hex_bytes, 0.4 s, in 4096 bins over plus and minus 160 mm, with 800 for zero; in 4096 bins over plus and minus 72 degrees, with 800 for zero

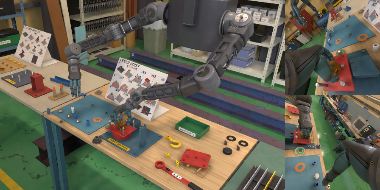R -345 729 1445, 1 100 0, 17 0 -99, 96, tips 15 -12 123, 21 106 124, 4 106 125, -13 107 122. L -93 869 1332, 1 100 -1, 94 -2 -34, 58, tips 15 -11 124, 23 -83 126, 6 -84 125, -10 -41 65. Base. Camera 947, 1 46 89, 100 -2 0

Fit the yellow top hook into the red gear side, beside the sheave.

80080080080080080000080080080080080080080080080080080080080080275A8008008004978028758007FF78C800806794800800803817800800800
